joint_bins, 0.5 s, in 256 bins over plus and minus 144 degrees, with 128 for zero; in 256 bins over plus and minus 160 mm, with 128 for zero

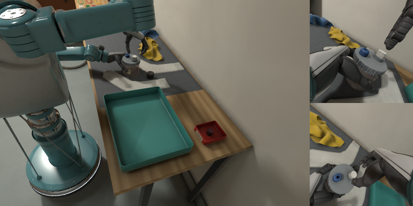R joints 107 17 -108 106 61 -89 117, 505 -67 149, 0 0 -100, 91 -42 0, 54, tips 15 13 124, 22 81 126, 4 81 126. L joints 11 7 -38 102 -19 -30 103, 496 -40 43, 39 -84 -37, -91 -42 0, 86, tips 15 6 125, 22 -94 125, 5 -95 125. Torso joints 303. Base. Camera 50 -762 600, 49 52 -70, 80 -59 11

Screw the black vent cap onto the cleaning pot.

128 136 127 131 123 141 110 143 128 128 128 128 128 128 128 128 128 128 128 128 128 128 128 128 188 128 128 128 128 128 128 128 128 128 128 128 128 128
